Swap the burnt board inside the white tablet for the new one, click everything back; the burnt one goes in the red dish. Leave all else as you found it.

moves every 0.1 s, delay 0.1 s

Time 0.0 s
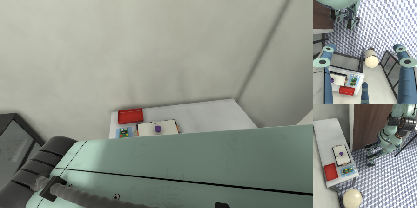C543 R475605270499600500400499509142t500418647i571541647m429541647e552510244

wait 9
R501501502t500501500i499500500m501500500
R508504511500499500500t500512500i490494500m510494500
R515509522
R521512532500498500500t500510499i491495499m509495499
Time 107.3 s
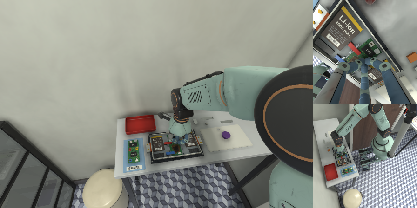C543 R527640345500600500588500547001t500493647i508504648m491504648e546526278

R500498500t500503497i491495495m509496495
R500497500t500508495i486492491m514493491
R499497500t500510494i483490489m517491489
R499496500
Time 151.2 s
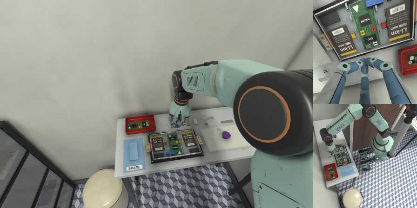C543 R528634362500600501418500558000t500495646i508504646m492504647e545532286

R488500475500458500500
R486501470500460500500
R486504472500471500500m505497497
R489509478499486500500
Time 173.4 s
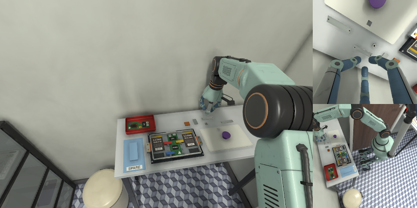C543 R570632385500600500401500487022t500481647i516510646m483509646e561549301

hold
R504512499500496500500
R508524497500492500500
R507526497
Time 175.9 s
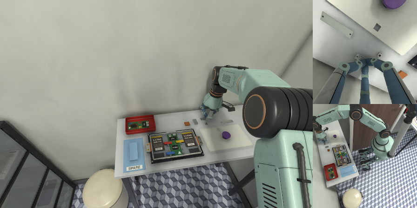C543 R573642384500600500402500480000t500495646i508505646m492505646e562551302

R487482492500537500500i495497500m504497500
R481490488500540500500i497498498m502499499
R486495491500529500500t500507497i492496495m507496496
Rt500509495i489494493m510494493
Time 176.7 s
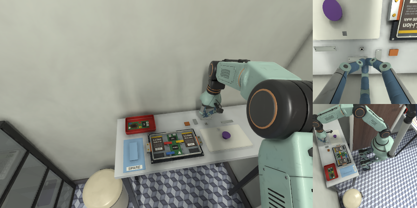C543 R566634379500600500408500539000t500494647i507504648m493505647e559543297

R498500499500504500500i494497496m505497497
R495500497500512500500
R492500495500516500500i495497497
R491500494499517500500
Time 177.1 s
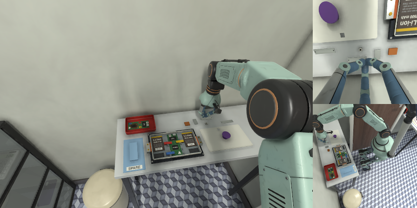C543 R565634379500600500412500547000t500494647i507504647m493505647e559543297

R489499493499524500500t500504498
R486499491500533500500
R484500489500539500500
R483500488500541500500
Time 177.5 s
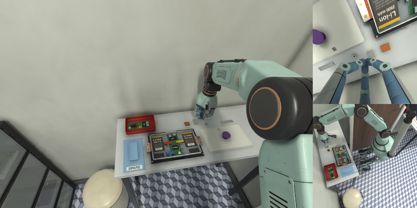C543 R560634376500600500436500577000t500494647i507504647m493505647e556540294

R484500489500541499500i495498497
R484500489500542500500m504498497
R483500489500542500500
R483500489500543500500m504498498
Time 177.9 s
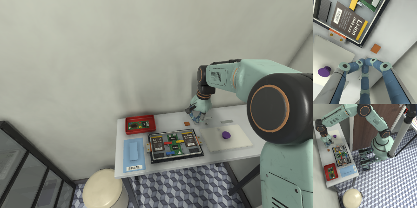C543 R553634371500600500493500600000t500494647i507505647m493505647e554536291

R482500489500543500500
R482499488500543500500t500503498
R481500488500542500500
R480500487500542500500
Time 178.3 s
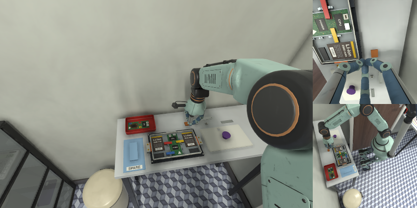C543 R545634366500600500555500584000t500494646i507505647m493505647e551533288

R478500486500542500500
R475500484500543500500
R470500481500535500500
R465501477500521500500
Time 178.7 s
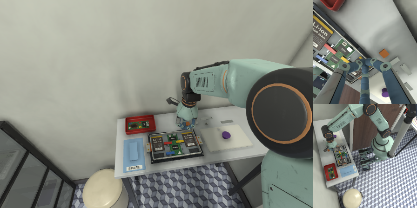C543 R535634360500600500594500534000t500494646i507505647m493505647e548530284

R468504479500510500500
R478509485
R488510492i496498498
R495505497
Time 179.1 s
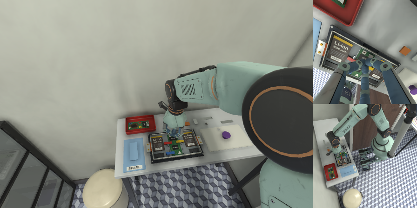C543 R522636351501600500599499514000t500494646i507505647m493505647e544528281

hold
hold
hold
R508492506t500501499i497499498m503498498
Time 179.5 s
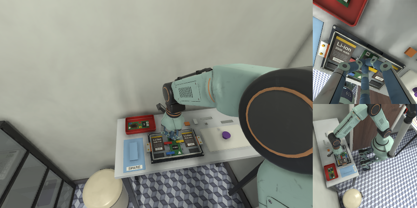C543 R520637350500600500599500514000t500494646i507505647m493505647e543528281

R516486512500497500500t500494499i503502499m498502499
R526489519500482501500t500487500i509506500m492505500
R533496523499466501500t500486501i511507501m490506501
R533499524500458500500t500491501i508505501m492504501
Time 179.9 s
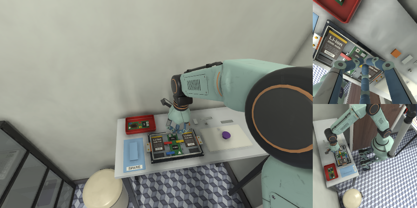C543 R529633357499600500594500533012t500485646i512508646m489508646e545528282

R529499521500456500500t500497500i504502500
R527499519500456500500i501500500
R527499519501455500500i500499500
R528499520501454500500
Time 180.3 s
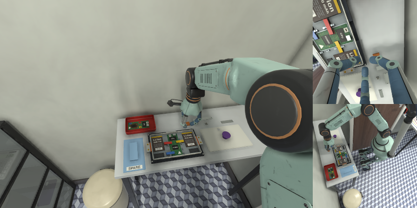C543 R542633366499600500554501584025t500480646i517511647m483510647e550533287

R528498520500456500500t500501500
R527499520500462500500i499499500m501499500
R525500518500471500500
R516500510500484499500
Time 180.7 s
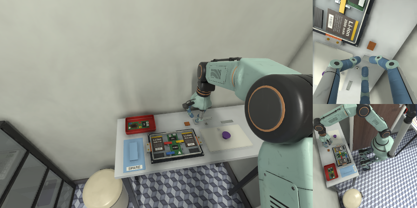C543 R554632374499600500495500600023t500480646i517510647m483510647e554538293

hold
R500499500501499500500
hold
R500500500
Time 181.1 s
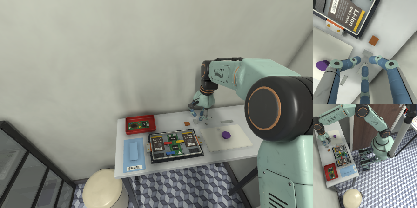C543 R557632376500600500486500599022t500481646i516510647m484510647e555540294

R499502500
R497513498
R496524496
R496525497
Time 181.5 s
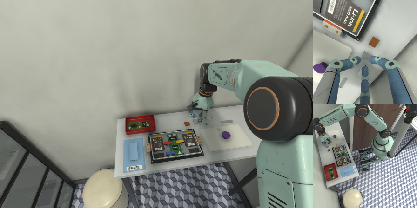C543 R556636375500600500486500599022t500481646i516510647m484510647e555540295

R498520498
R499511500
R500503500
hold
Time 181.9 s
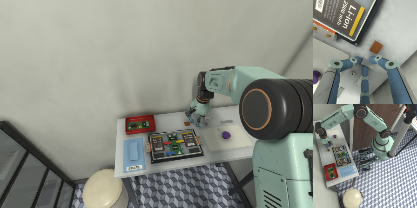C543 R556643375500600500486500599022t500481646i516510647m484510647e555542296

R500500500
Rt500504500i496497500m505497500
hold
Rt500504501i495497500m505497500
Rt500504500i499500499m500500499
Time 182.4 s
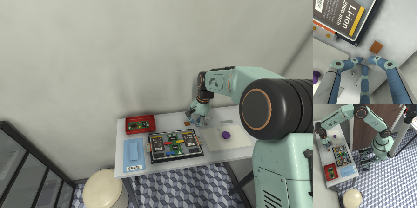C543 R556643375500600500486500599017t500483646i515508647m486508647e555542297

Rt500505500
Rt500505500i500501499m500501499
Rt500503500
Rt500502498i495497498m505497498
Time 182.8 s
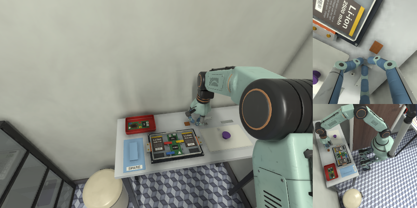C543 R556643375500600500486500599013t500488647i514508647m486508647e555542297

Rt500503497i491495496m508495496
R500498500
R500494499500502500500t500503499m508497497
R497485498500511500500t500503499i492497496m509498496
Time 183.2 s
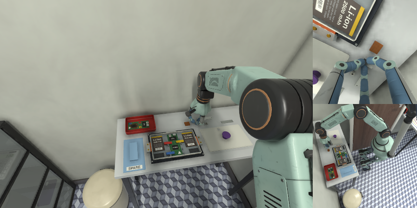C543 R556643375500600500486500599008t500492644i513505646m487505646e555542296

R492477495500522500500
R484481489500532500500
R478490484499537500500t500502499
R476496483499540500500
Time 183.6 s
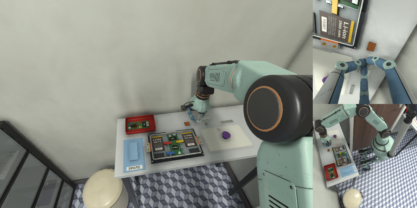C543 R552635372500600500517500599007t500492645i513505646m487505646e553538292

R476498483500540499500
R476499483500541499500
R476500483500540500500
R474500482500541500500
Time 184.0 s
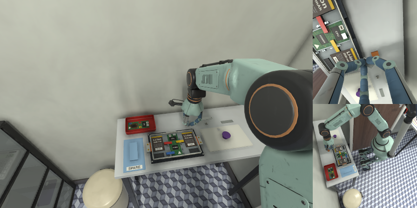C543 R541634365501600500570500572007t500492645i513505646m487505646e550533287

R472500480500539500500
R467500477500531500500
R466502476500521500500
R474507481500511501500
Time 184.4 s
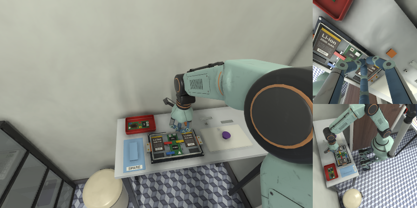C543 R528634356500600500597500524007t500492645i513505646m487505646e546529282

R485511489500504501500
R493508495
hold
R500500500
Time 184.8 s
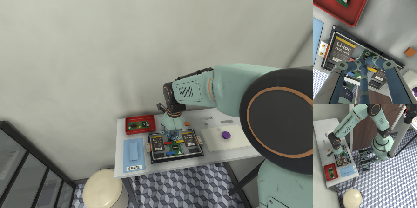C543 R520637350500600500599500514007t500492645i513505646m487505646e543528280

hold
R500501500
R501505500499500504500
R502509501498500507500
